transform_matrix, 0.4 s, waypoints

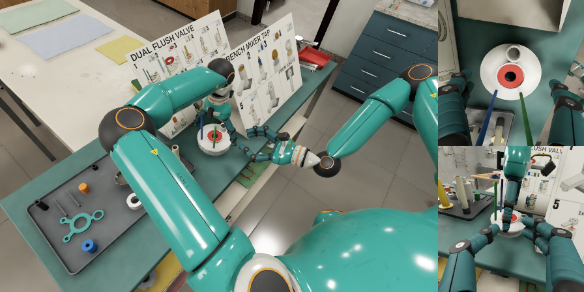R 472 63 89, 70 67 -24, 71 -68 18, 38, tips 0 -28 146, 12 27 147, -12 27 147. L 554 145 62, 1 0 -100, -78 -62 -1, 126, tips 0 75 145, 12 -73 146, -12 -73 146. Base. Camera 74 313 666, 56 -22 -80, -28 -96 6
right matrix: 0.041 0.709 0.704 0.472 0.293 -0.683 0.670 0.063 0.955 0.178 -0.236 0.089; gripper: 0.038; thumb: 0.000 -0.028 0.146; index: 0.012 0.027 0.147; middle: -0.012 0.027 0.147
left matrix: 0.624 -0.781 0.009 0.554 -0.781 -0.624 -0.001 0.145 0.006 -0.007 -1.000 0.062; gripper: 0.126; thumb: 0.000 0.075 0.145; index: 0.012 -0.073 0.146; middle: -0.012 -0.073 0.146
base: 0.000 0.000 0.000

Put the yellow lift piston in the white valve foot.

right matrix: 0.041 0.709 0.704 0.472 0.292 -0.683 0.670 0.063 0.955 0.178 -0.236 0.089
left matrix: 0.624 -0.781 0.009 0.554 -0.781 -0.624 -0.001 0.145 0.006 -0.007 -1.000 0.117; gripper: 0.103; thumb: 0.000 0.060 0.146; index: 0.012 -0.058 0.147; middle: -0.012 -0.058 0.147
